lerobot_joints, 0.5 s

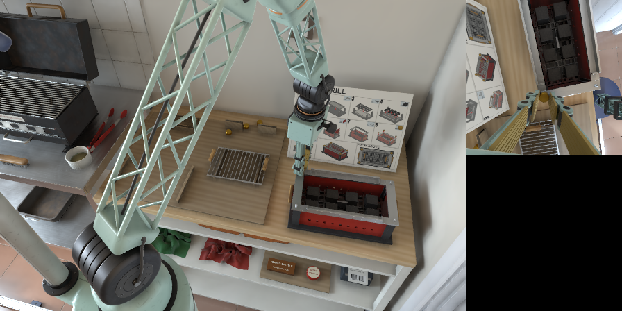R joints 22 35 119 1 26 75, 637 -245 143, 0 1 -100, -99 14 0, 26. Torso joints 153. Base. Camera -176 -402 1054, 61 32 -72, 41 -91 -5
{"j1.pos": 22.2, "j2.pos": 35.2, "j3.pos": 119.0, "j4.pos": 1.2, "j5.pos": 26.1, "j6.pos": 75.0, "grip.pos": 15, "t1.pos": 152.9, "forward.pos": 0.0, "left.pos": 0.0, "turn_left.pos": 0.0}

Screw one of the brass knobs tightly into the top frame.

{"j1.pos": 22.0, "j2.pos": 35.2, "j3.pos": 119.2, "j4.pos": 0.1, "j5.pos": 25.9, "j6.pos": 123.3, "grip.pos": 0, "t1.pos": 152.9, "forward.pos": 0.0, "left.pos": 0.2, "turn_left.pos": 0.0}
